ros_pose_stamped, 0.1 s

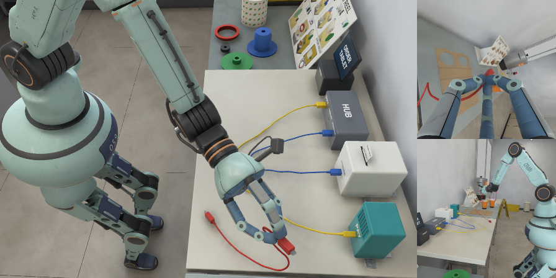R 507 -384 277, 57 -77 -27, -62 -62 47, 2, tips 0 -9 147, 6 4 145, -8 7 147. Base. Camera 434 -619 812, -7 63 -78, 100 5 -5
pose: {position: {x: 0.5067, y: -0.3844, z: 0.2768}, orientation: {x: 0.780, y: -0.167, z: 0.452, w: 0.400}}
gripper: {position: 0.0015}
thumb: {thumb_x: 0.0000, thumb_y: -0.0086, thumb_z: 0.1470}
index: {index_x: 0.0061, index_y: 0.0036, index_z: 0.1454}
middle: {middle_x: -0.0081, middle_y: 0.0070, middle_z: 0.1467}
base: {forward: 0.0000, left: 0.0000, turn_left: 0.000}

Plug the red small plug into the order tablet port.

pose: {position: {x: 0.5438, y: -0.3378, z: 0.2872}, orientation: {x: 0.787, y: -0.042, z: 0.519, w: 0.331}}
gripper: {position: 0.0000}
thumb: {thumb_x: 0.0000, thumb_y: -0.0027, thumb_z: 0.1439}
index: {index_x: 0.0012, index_y: 0.0006, index_z: 0.1423}
middle: {middle_x: -0.0011, middle_y: 0.0010, middle_z: 0.1427}
